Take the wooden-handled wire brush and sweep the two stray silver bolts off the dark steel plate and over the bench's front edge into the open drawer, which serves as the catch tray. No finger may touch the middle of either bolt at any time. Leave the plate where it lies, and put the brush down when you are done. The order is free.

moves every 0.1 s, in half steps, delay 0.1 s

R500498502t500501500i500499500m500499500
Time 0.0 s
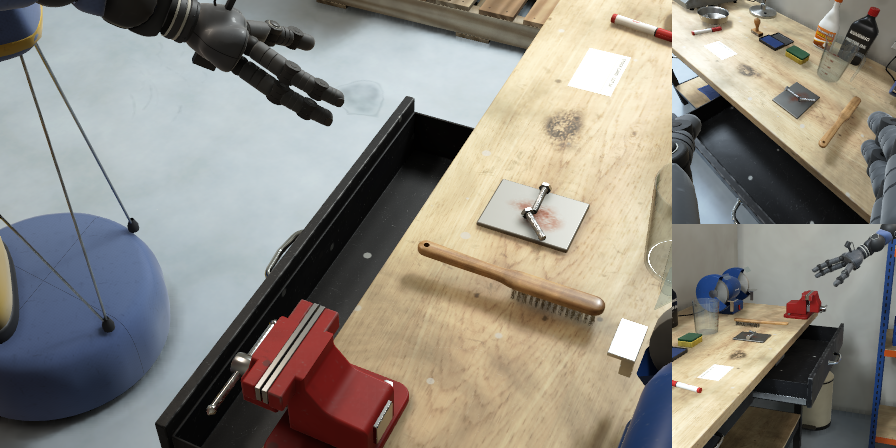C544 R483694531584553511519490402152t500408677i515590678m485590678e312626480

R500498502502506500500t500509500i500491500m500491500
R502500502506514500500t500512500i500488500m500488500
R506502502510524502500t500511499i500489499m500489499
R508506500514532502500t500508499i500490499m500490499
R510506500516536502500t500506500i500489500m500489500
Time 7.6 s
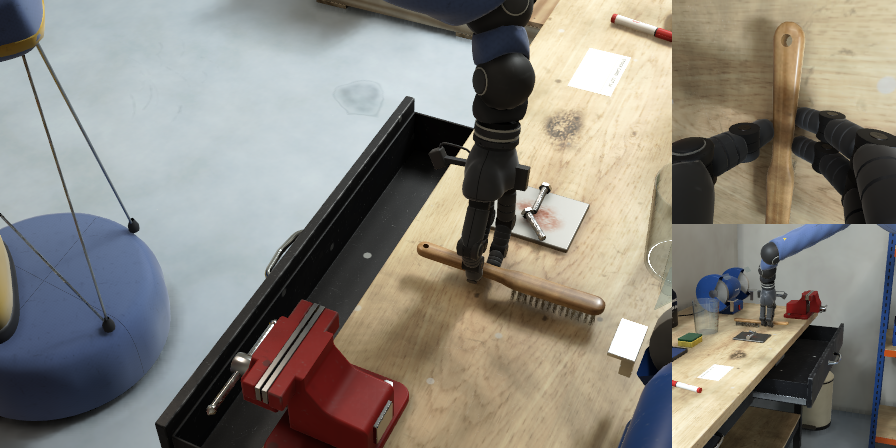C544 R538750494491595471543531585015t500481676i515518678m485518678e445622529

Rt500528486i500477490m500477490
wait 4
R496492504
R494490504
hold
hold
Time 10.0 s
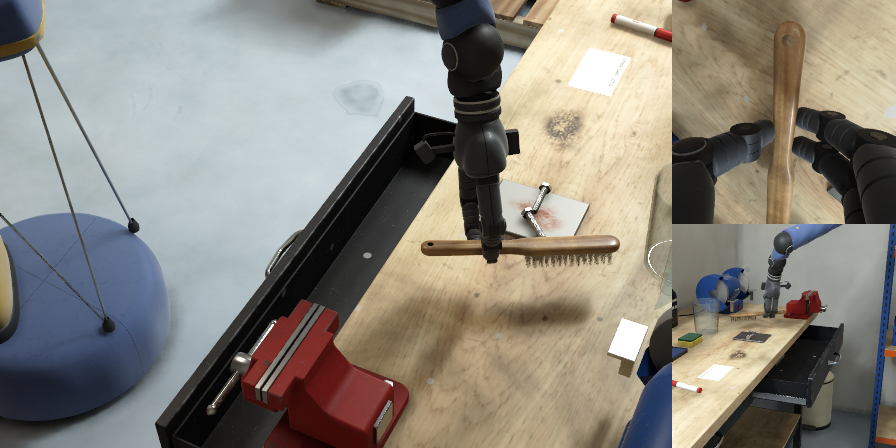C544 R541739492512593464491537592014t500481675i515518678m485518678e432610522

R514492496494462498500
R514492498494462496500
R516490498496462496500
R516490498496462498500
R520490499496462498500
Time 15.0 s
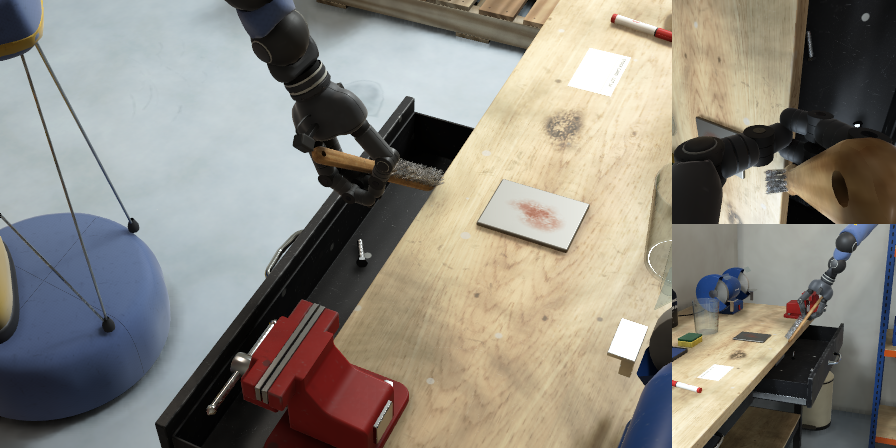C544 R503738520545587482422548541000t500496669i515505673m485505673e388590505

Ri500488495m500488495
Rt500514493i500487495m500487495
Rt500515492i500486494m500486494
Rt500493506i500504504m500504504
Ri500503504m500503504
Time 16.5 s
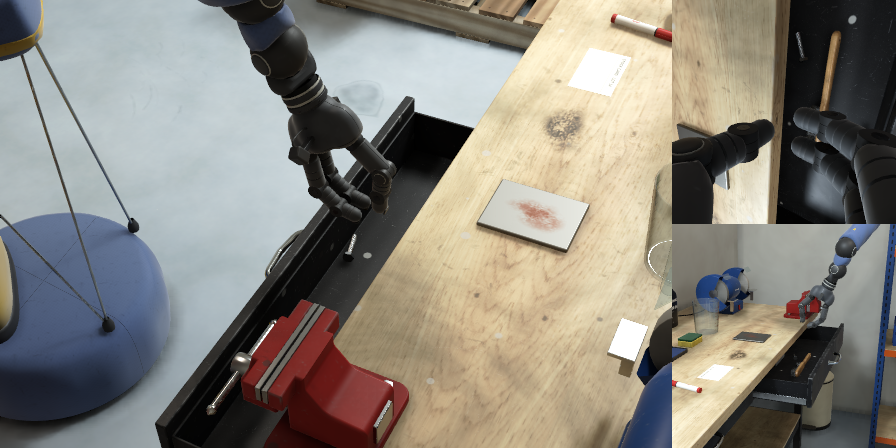C544 R499748520541589481421545541026t500474676i515523678m485523678e393594503

R478562503500502508500t500499500i500503500m500503500
R486558502500502508500
R494552500502502506500
R498546500502500504500
R498532502502500502500
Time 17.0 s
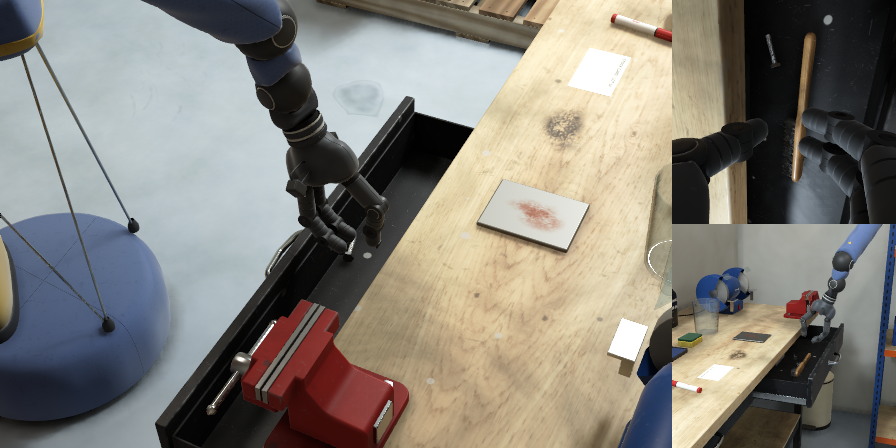C544 R496763520535592481419540543030t500473676i515526678m485526678e399602502

R498520502
R498506500500500500500
R498500500
hold
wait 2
R500504502t500502500i500498500m500498500
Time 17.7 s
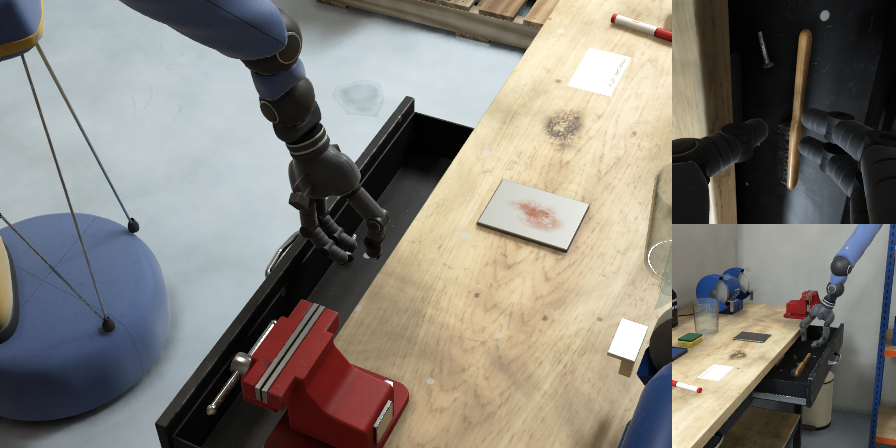C544 R496767520534592482418539543030t500473676i515526678m485526678e401607500

R502512500498500498500t500504500i500495500m500495500
R506522496498500494500t500504500
R508530496498500492500i500499500m500498500e512538488
R506536496496500494500t500510497i500493498m500493498
R504534498496500496500t500503499i500498499m500497499
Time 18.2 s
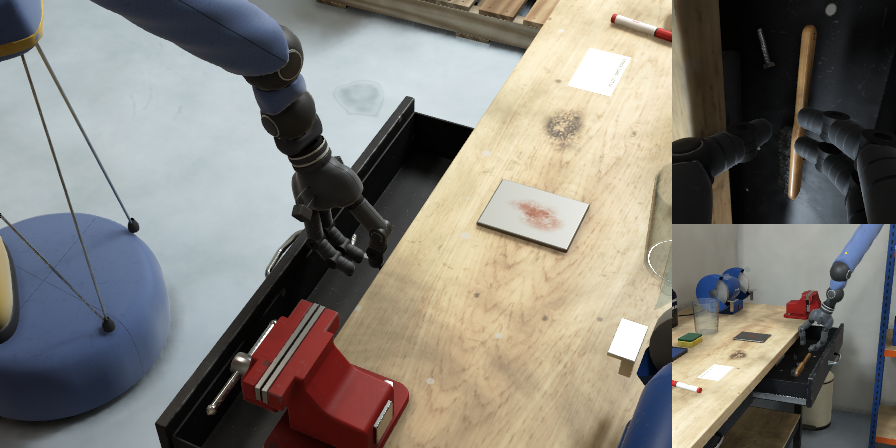C544 R499774519538591480420542542019t500479676i515521678m485520678e404613498

R502534498498500496500t500507497i500493498m500493498
R502530500t500496502i500502501m500502501
R498528500
R498526500
R498524500500500502500
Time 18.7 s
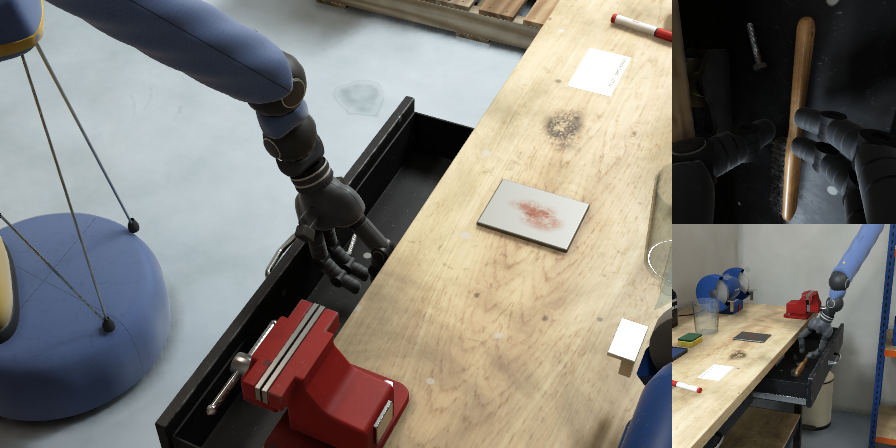C544 R500783519539590479421544542018t500479676i515520678m485519678e406622496

R498522502502500504500
R498520502504500506500
R500516500506500508500
R502514500506500512500
R502512500508500514500
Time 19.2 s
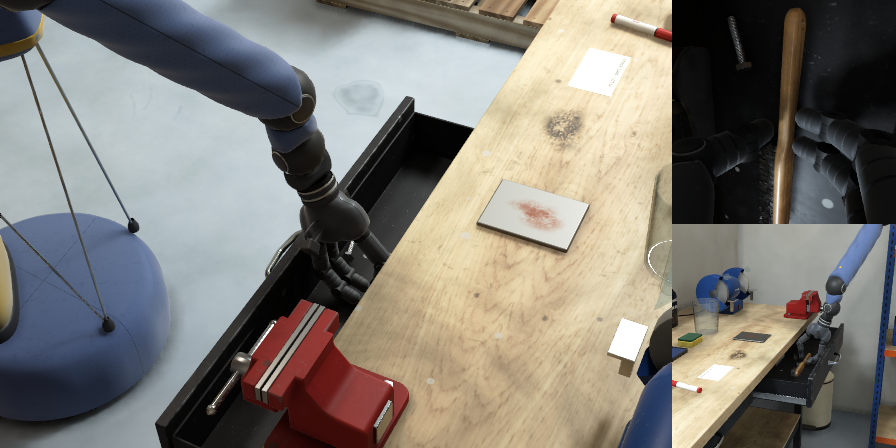C544 R500789519533593483418537543019t500479677i515520678m485520678e408628495

R500510500506500512500
R500504500504500508500
hold
hold
hold
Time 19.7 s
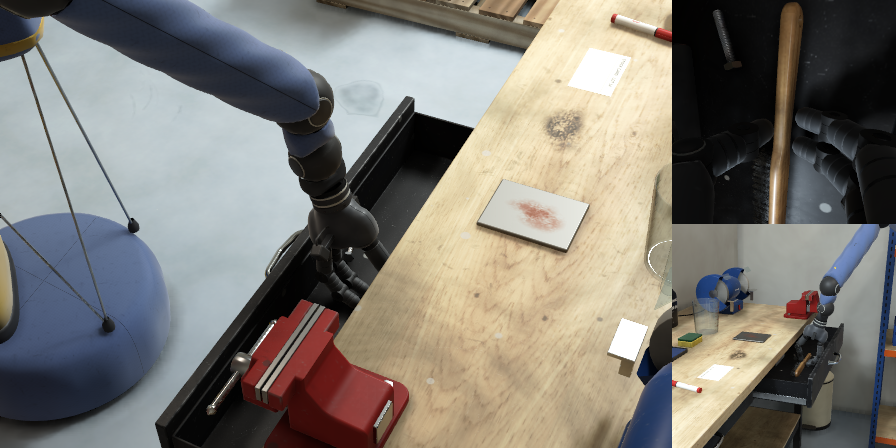C544 R500791519526595486416530544019t500479677i515520678m485520678e410629495

Rt500505500i500496500m500496500
hold
Rt500505500i500496500m500496500
Rt500500499i500501500m500496500
Rt500505498i500497499m500497499
Rt500517492i500488495m500489495
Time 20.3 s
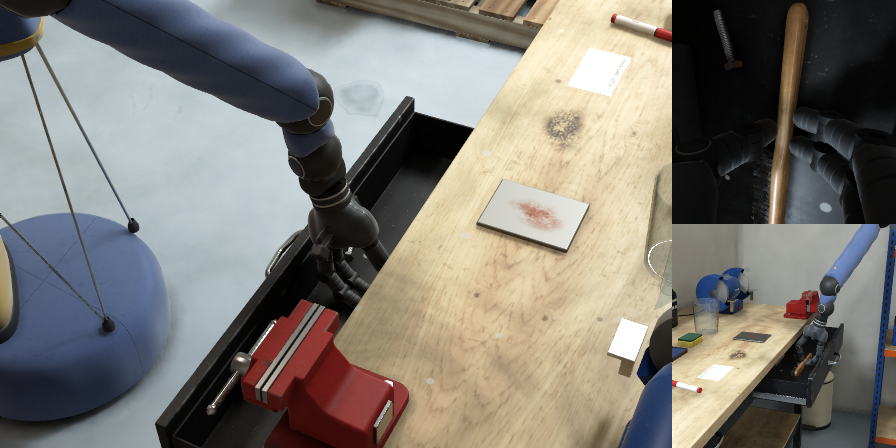C544 R500791519526595486416530544013t500482677i515518678m485516678e410629495

Rt500527487i500479491m500481491
Rt500528485i500477490m500478490
hold
Rt500525487
Rm500477489
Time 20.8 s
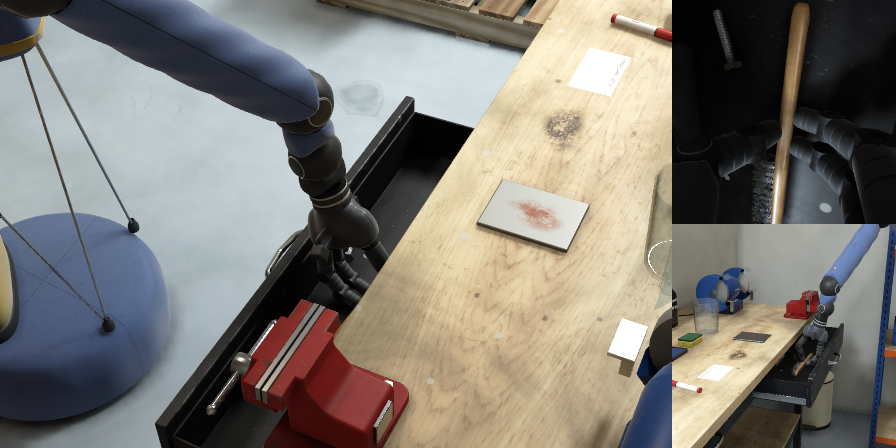C544 R500791519526595486416530544007t500487675i515517678m485516678e410629495

Ri500476489
hold
R498494502500500498500e502502500
R496492502498500496500
R496486502496500492500
R494482502494500488500
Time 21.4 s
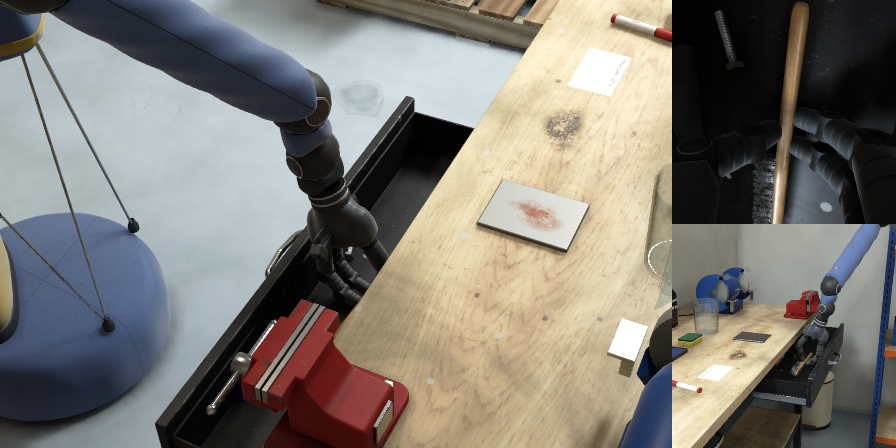C544 R500790519529594485416533544007t500487675i515517678m485516678e410628495

R494476502492500486500
R496470502492500486500
R496466502494500490500
R498464502496500492500
R498460502
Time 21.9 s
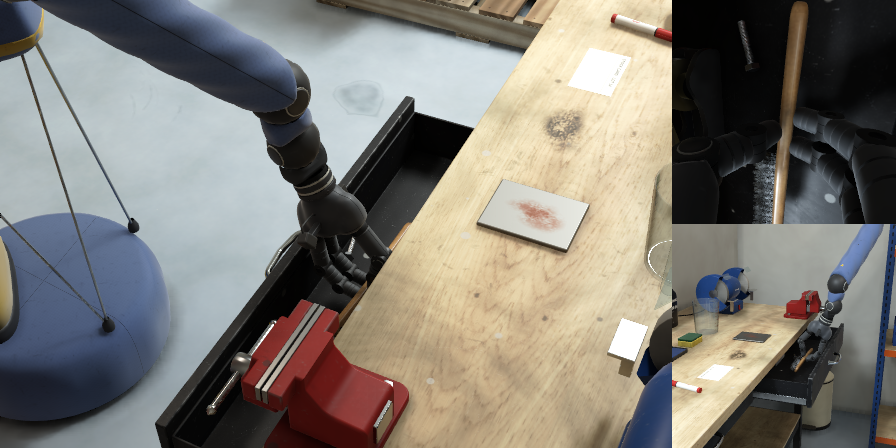C544 R500783519538590479420544542007t500487675i515517678m485516678e406623495

R496456502
R494452502502500502500t500524488
R494448504504500504500
R492442506504500506500e490456516
R488436508502500506500
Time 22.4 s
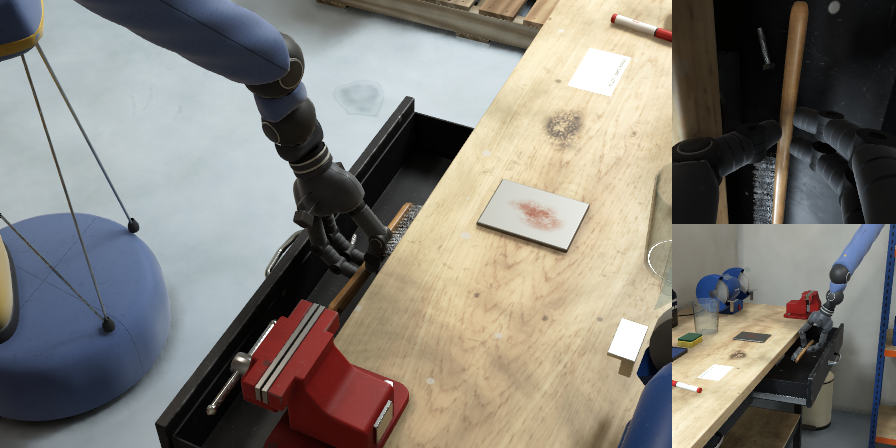C544 R499772519537591481420542542007t500487675i515517678m485516678e403612498

R488428508502500506500
R488420508504500506500
R490418506506496508500
R494422502506490510500e478450519
R502432498506482514500t500523489m500476488
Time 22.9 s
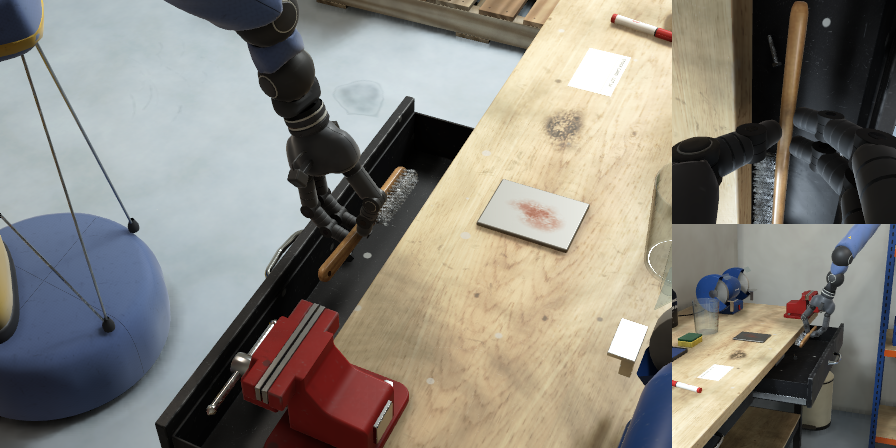C544 R496753521531594485416535541007t500487675i515517678m485515678e396596503

R508440494506474516500
R510450492506468518500
R514456490506466518500
R516464488503466520500
R520472487501466520500
